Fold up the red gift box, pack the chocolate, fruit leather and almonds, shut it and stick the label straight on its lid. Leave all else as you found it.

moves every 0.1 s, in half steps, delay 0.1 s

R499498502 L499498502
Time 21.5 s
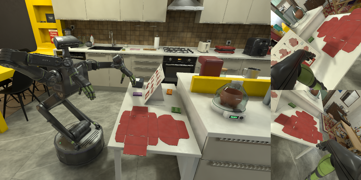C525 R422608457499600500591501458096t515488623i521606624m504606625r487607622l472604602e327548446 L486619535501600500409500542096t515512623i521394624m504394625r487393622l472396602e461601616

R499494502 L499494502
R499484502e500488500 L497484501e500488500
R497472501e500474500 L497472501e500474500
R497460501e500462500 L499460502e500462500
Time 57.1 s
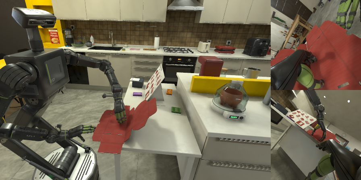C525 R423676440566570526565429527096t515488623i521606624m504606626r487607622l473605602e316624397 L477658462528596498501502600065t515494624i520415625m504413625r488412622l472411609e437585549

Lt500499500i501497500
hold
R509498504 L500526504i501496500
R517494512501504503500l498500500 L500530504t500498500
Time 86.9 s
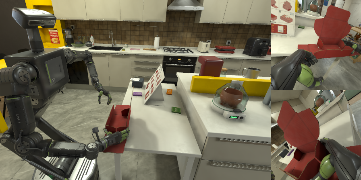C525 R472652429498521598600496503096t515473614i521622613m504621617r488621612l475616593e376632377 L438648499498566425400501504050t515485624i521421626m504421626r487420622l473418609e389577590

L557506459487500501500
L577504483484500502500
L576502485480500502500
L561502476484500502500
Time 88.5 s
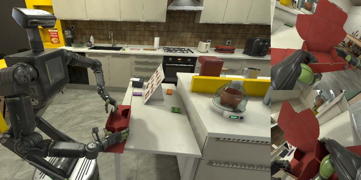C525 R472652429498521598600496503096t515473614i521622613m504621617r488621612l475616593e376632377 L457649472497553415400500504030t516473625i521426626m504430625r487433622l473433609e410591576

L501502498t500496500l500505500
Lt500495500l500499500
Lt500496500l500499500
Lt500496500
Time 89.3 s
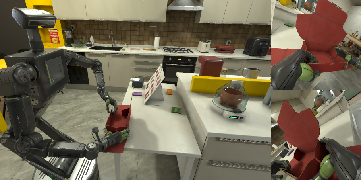C525 R472652429498521598600496503096t515473614i521622613m504621617r488621612l475616593e376632377 L457649472497553415400500504019t515462625i521426626m504430625r487433622l473435610e410591576

Lt500498500i500502500l500496500
Lt501491497i500507499m500503500r500503499l500498500
Lt501488495i500509498m500504499l500498500
L504502502t500500498i500504499m500501500r500499499l500497500
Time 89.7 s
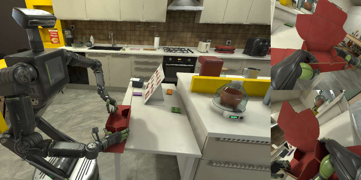C525 R472652429498521598600496503096t515473614i521622613m504621617r488621612l475616593e376632377 L457649472497553415400500504010t516454623i521429625m504430625r487433622l473433610e410591576

L505502502t499521502i500497500m500495500r500495500l500491500
L509502504t499529503i500493501m500492501r500491500l500489500
L511502505t499525502i500493501r500491500
L511502505i500495500
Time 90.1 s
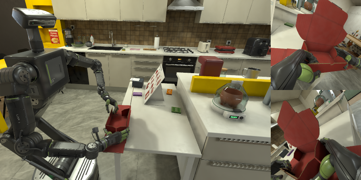C525 R472652429498521598600496503096t515473614i521622613m504621617r488621612l475616593e376632377 L457649472496553415400500504029t515470624i521426625m504426625r487428622l473424610e410592576

L510502507m500499500
L510500511
L511500514
L512500516
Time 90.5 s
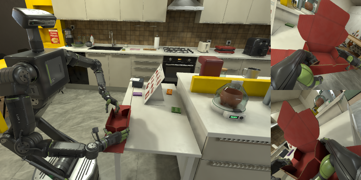C525 R472652429498521598600496503096t515473614i521622613m504621617r488621612l475616593e376632377 L459650474496553415400500504046t514483625i521421625m504423626r487422622l473421610e409591576

L511500520
L511500531502500501500i500502500
L510498546506500501500t501502500i499500500m500498500r500498500l500497500
L511496570509500500500i500499500
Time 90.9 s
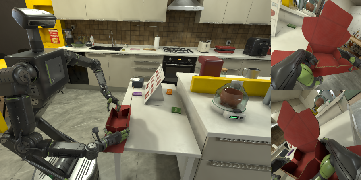C525 R472652429498521598600496503096t515473614i521622613m504621617r488621612l475616593e376632377 L461650480496554416400500504046t515484625i521422625m504423626r487422622l473421610e405589580

L512492584506500501500i500499500
L509494574502500501500t500501500
L509494554497500501500
L506496535
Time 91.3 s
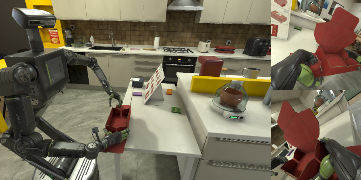C525 R472652429498521598600496503096t515473614i521622613m504621617r488621612l475616593e376632377 L462648495496557418400500504049t515485625i521421625m504421626r487420621l473418610e396587585

L505498518
hold
hold
hold
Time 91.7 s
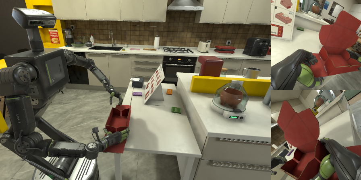C525 R472652429498521598600496503096t515473614i521622613m504621617r488621612l475616593e376632377 L463648500496556417400500505050t515486625i521421625m504421626r487420621l473418610e390591585

hold
L503500497
L508500497
L510502498
hold
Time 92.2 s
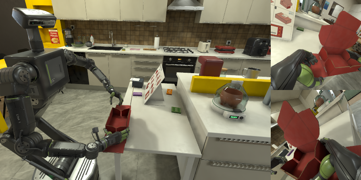C525 R472652429498521598600496503096t515473614i521622613m504621617r488621612l475616593e376632377 L463648500496556417400500504050t515486625i521421625m504421626r487420621l473418610e390591585

L503502497
hold
hold
L495504502505496493500t500507500i500493500m500493500r500493500l500494500
L486510507513494486500t500519500i500482500m500481500r500481500l500486497
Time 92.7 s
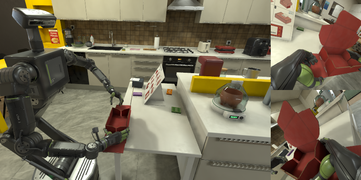C525 R472652429498521598600496503096t515473614i521622613m504621617r488621612l475616593e376632377 L464648500497556418400500504050t515486625i521420625m504421626r487420622l473417610e390591585

L478514510520492480500t500525498i500475498m500477500r501478500l500483494e501470512
L473516512524488475500i500482498m500481499l499486494
L469520515526488474500r500492500
L470520513525488474500r500495500l499496498
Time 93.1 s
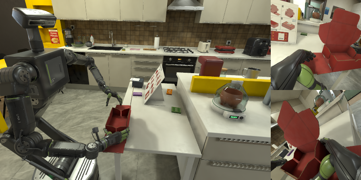C525 R472652429498521598600496503096t515473614i521622613m504621617r488621612l475616593e376632377 L459652502513568427401516498096t515510623i521395624m504396625r488397622l472398604e390586587

L470522513524488475500t500501500l500498499
L469522511524488475500
L469520511526488474500
L471520511526488474500
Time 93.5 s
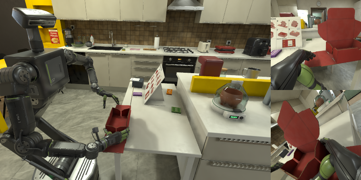C525 R472652429498521598600496503096t515473614i521622613m504621617r488621612l475616593e376632377 L451657507535576445408538494096t515512623i521394624m504394625r488393622l472395602e387588587

L471522511525488474500
L471524511525488474500
L471524511524488475500
L476526511526488476500
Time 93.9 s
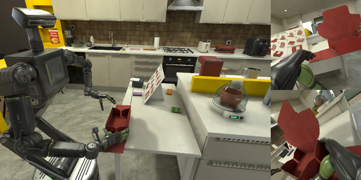C525 R472652429498521598600496503096t515473614i521622613m504621617r488621612l475616593e376632377 L445662510554576464418556495096t515512623i521394624m504394625r488393622l472395602e384595585

L488540508526492474500
L498554504526496474500
L507562503528496475500
L512562503527496477500
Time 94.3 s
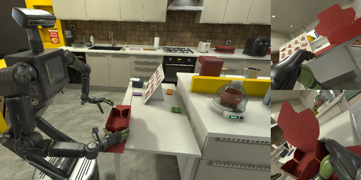C525 R472652429498521598600496503096t515473614i521622613m504621617r488621612l475616593e376632377 L444670512568570479429570503096t515512623i521394624m504394625r488393622l472395602e382604580

L528546501517498481500
L545526498506500487500
L550506496501500492500
L541490496500502496500
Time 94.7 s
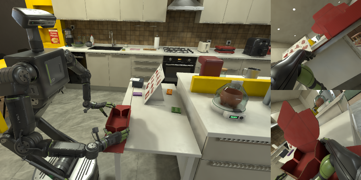C525 R472652429498521598600496503096t515473614i521622613m504621617r488621612l475616593e376632377 L451678513577563487438578509096t515512623i521394624m504394625r488393622l472395602e383613572

L525462502500504500500e516476518
L509438504501504503500
L501428498500506504500
L499426488501506507500
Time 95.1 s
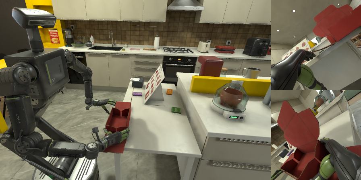C525 R472652429498521598600496503096t515473614i521622613m504621617r488621612l475616593e376632377 L454669513577562486439578511096t515512623i521394624m504394625r488393622l472395602e386609575

L500426480500506509500m500499500
L499428471500506509500
R490534509512500516500 L496434459503504508500
L495442447503502508500
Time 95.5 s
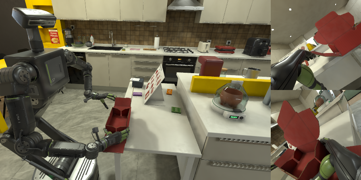C525 R472652429498521598600496503096t515473614i521622613m504621617r488621612l475616593e376632377 L453652507572568483434574515096t515512623i521395624m504394625r488393622l472395602e386599582

L496454439501500507500e519516486
L497464433500500504500
L495476430i501498499
L497484433
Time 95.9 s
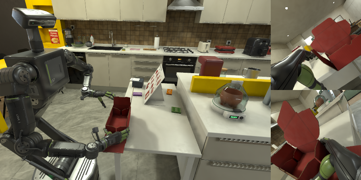C525 R472652429498521598600496503096t515473614i521622613m504621617r488621612l475616593e376632377 L452644495569570484431571515096t515512623i520395624m504394625r488393622l472395602e389603579

L496498439
L497510451i501499500
L498512469i501501500
L501504487t500490501i501510503m500506500r500506500l500504502
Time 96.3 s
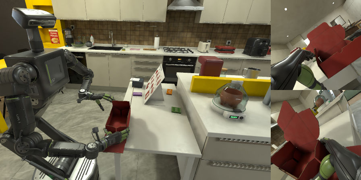C525 R472652429498521598600496503096t515473614i521622613m504621617r488621612l475616593e376632377 L451644483569570484431571515096t515512623i520393623m504394625r488393622l472395602e391613570

L508492517502506501500t500491502i501508503m500501500r500509500l500506503
L513484545502508501500t500483503i501513503m500503500r500508500l500506503
L518484564499510502500t501475502i501518503m500506501r500506500l500504502
L519488572499510502500t501464498i500521501m500511500r500503500
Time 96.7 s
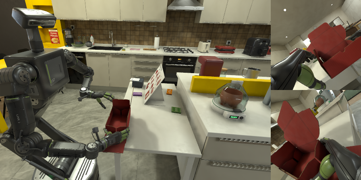C525 R472652429498521598600496503096t515473614i521622613m504621617r488621612l475616593e376632377 L452642489569570482432571518082t515497626i520404626m504397625r488402622l472402605e391609574

L518502573500510500500t501471496i500516500m500509500r500502500l500502501
L518512573500512500500t501477492i500518496m500520498r500507500l500506503
L520514570500518500500t499522500i501494498m500508500r500510500l500509503
L520512565501526498500
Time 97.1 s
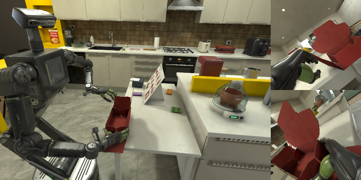C525 R472652429498521598600496503096t515473614i521622613m504621617r488621612l475616593e376632377 L455642504567570475434571524025t516462621i520428625m504416625r488409622l472407608e387593585

L521512562500532500500l500503501
L524512556500536500500t500508500m499500500r500502500l500501500
L525506537499538502500t500502500i500499500m500501500
L529500519501538503500
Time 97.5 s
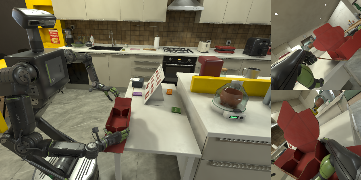C525 R472652429498521598600496502096t515473614i521622613m504621617r488621612l475616593e376632377 L459645517557570458444571542060t515491624i521415625m504415625r488415622l472413609e384579591

L530496511503538503500
L529498508503538503500
L529496508503538503500
L530496507503540503500
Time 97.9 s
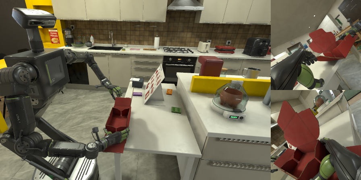C525 R472652429498521598600496502096t515473614i521622613m504621617r488621612l475616593e376632377 L464644519545572447455569556061t515491624i521415625m504416625r488415622l472413609e388578590

L531498505503540503500
L532500501503538503500e558506477
R488534508 L533500499505538504500e565508472
L537500496505540502500
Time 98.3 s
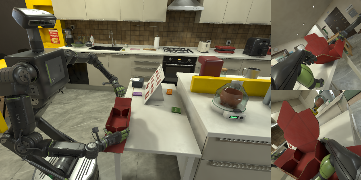C525 R472652429498521598600496502096t515473614i521622613m504621617r488621612l475616593e376632377 L470644521524574438474567570061t515491624i521415625m504416625r488415622l472413609e401579585

L537502496504538502500
L537500494502536501500
L532500497504532502500
L526498496504524502500
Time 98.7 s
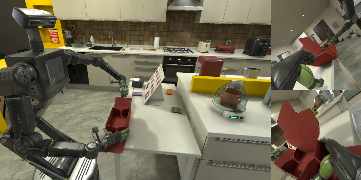C525 R472652429498521598600496502096t515473614i521622613m504621617r488621612l475616593e376632377 L477644520506576435493565576061t515491624i521415625m504416625r488415622l472413609e416583575

L514498497502514501500
L505500498
hold
hold
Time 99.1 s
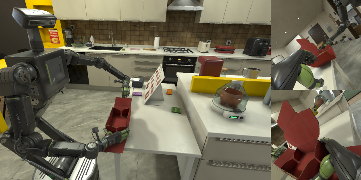C525 R472652429498521598600496502096t515473614i521622613m504621617r488621612l475616593e376632377 L478644520502576436498564576061t515491624i521415625m504416625r488415622l472413609e419584572

L504508480500502500500
L506512461500504500500
L501496442500504500500
L498476436500504500500
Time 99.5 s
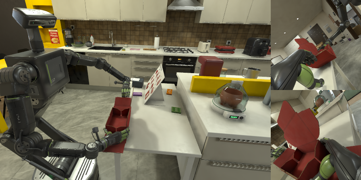C525 R472652429498521598600496502096t515473614i521622613m504621617r488621612l475616593e376632377 L479645513500576435499565576060t515491624i521415625m504416625r488415622l472413609e421585570

L495470432
L495472432500502500500
L496478435500502500500m500499500
L497484437500502500500t500501500i500499500m500497500r500498500l500499500
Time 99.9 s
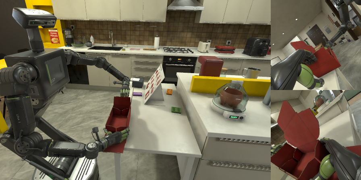C525 R472652429498521598600496502096t515473614i521622613m504621617r488621612l475616593e376632377 L477639499499576435501565576060t515491624i521415625m504416625r488415622l472413609e422582570

L496492448500502500500
L496498459m500497500l500499500
L498504471t500501500
L499510478t500495500i500505500m500505500r500505500l500506500
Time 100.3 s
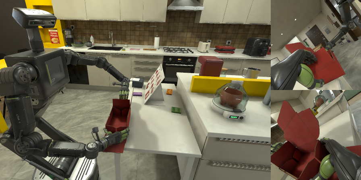C525 R472652429498521598600496502096t515473614i521622613m504621617r488621612l475616593e376632377 L477638490499576435502565576063t515492624i521415625m504413625r488413622l472411609e424583569

L498512480m500505500l500506500
L500512480m500505500r500505500
L500512480500502500500t500497500i500502500m500501500
L500516480t500491499i500505500m500502499r500506500l500505500
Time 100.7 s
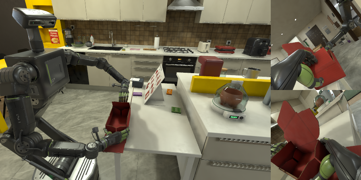C525 R472652429498521598600496502096t515473614i521622613m504621617r488621612l475616593e376632377 L476640487499576435502565576053t515487624i521420625m504418625r488419622l472417609e424584567

L501516483502502501500t501480497i500511499m500505499e510502487
L501516483t502469492i500518497m500509498r500505500l500505500
L502516486503502499500t503471490i500519496m500511498
L500518489504502500500t501484495i500513498m500509499
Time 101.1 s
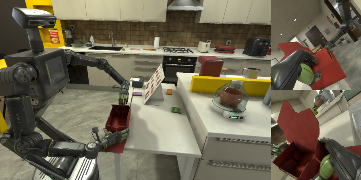C525 R472652429498521598600496502096t515473614i521622613m504621617r488621612l475616593e376632377 L476642483498576435503565576017t516461619i521433623m504425624r488425622l473423609e426585564

L500518489504502500500t498524507i500490503m500499502
L500522489506502501500t497525509i500491504m500500503r500504500l500504500
L501522487511502500500i500491503
L501520487520502500500t500502501i500500501m500505500r500505500l500505500
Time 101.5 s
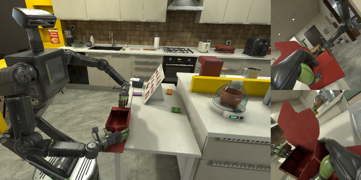C525 R472652429498521598600496502096t515473614i521622613m504621617r488621612l475616593e376632377 L476644482497577437504564577030t515474624i521430625m504429625r488428622l473426609e428586563

L500524489527500499500t501494499m500500501r500506500l500506500
L500524489531500498500t501491498i500504499m500501500
L499524493533500499500m500501500l500502500
L500522496533500499500t500497500
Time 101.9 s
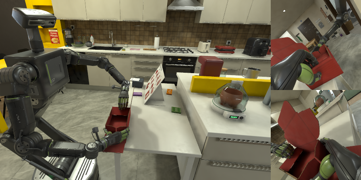C525 R472652429498521598600496503096t515473614i521622613m504621617r488621612l475616593e376632377 L476646480498587451505549587024t516469623i521431625m504430625r488432622l473432609e430581562

L500524496533500499500
L501524498533500499500
L503522499534500497500t500497500i500504500m500502500r500502499l500501500
L502518501531498494500t500496499r500503499
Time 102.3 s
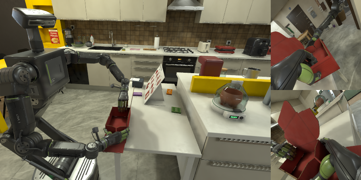C525 R472652429498521598600496503096t515473614i521622613m504621617r488621612l475616593e376632377 L476650479500597475506525597022t515468623i521432625m504430625r488432622l473432609e436571558

L503512503521498481500t500495498i500505499m500503499l500502500
L507508505514500469500t501493498i500505499r500501500l500502500
L508506506510500463500i500505499m500502500r500501500
L510506507508498462500t500494499i500506499m500502500r500502500
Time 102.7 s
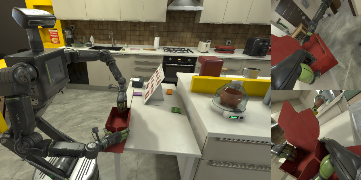C525 R472652429498521598600496502096t515473614i521622613m504621617r488621612l475616593e376632377 L477651480515598485509513599016t516464622i521434625m504433624r488434621l473434609e437565557

L509506504506500461500t499495499i499507499r500501500
L509504504503504462500i499507498m500502499r500501500l500501500
L509506504501508463500t499499500i500504499m500502500l500502500
L509506504499508462500t498502501i500502500m500500501
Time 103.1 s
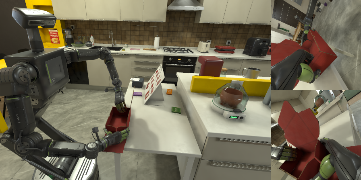C525 R472652429498521598600496502096t515473614i521622613m504621617r488621612l475616593e376632377 L479652481544589488514506599010t516461622i521437624m504435624r488435621l473435609e435562559

L507508503497508462500t498504501i500501500
L507508503496510463500t499503501i500501500l500501500
L507506505498508469500t500509501i500499500r500499500l500496500
L507506505500506476500t500508501
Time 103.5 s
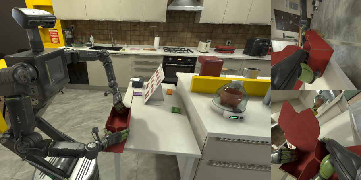C525 R472652429498521598600496502096t515473614i521622613m504621617r488621612l475616593e376632377 L480653481563576483521504598015t515464623i521435625m504435625r488435621l473437609e433567563

L505504502t500506501
R489534506512500516500 Li500502500
L504502500500500500500i500503500
Li500504500
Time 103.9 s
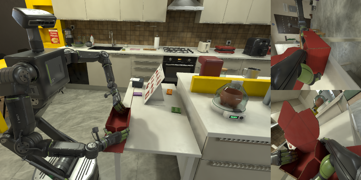C525 R472652429498521598600497502096t515473614i521622613m504621617r488621612l475616593e376632377 L481653481569570482523502597024t515472624i521432626m504434625r488434621l473432609e431571565

hold
R503500499500500500500 L503500499
Li499504499
Rt500514506i500493504m500491503l498498502
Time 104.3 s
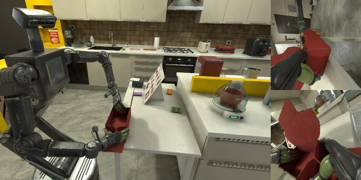C525 R473652429498525597600494503096t515481618i521619615m504617618r488620613l474614595e375632376 L481653481569570482523502597023t515472624i521434626m504434625r488434621l473432609e430571565

Rt500508503i500496503m500496502r500499501l499497502 Li500503499
Ri500496502 Lt501498500
R497504503505500504500t500506501i500496502m500497502l499497502
R491518505509500508500t500505501i500496502m500496502r499498501l498497502 L496500500t501497500
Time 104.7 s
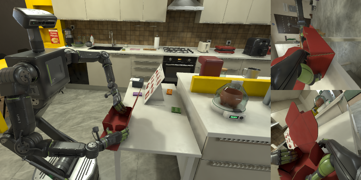C525 R473652429499522598600496502096t515493623i521612618m504610621r488619614l474611597e376632377 L481653481569570482523502597024t515473625i521435625m504434625r488434621l473432609e431570565

R486530507513500515500t500505501i500496502m500496502l498497503 L493500501i500502499
R485534509511500514500t500504501i500496502m500496502l498496503 L493500501t501496499
Rt500504501i500496503m500496502l498495504
Rt500504500i500496502l497495504 L500500500501502498500
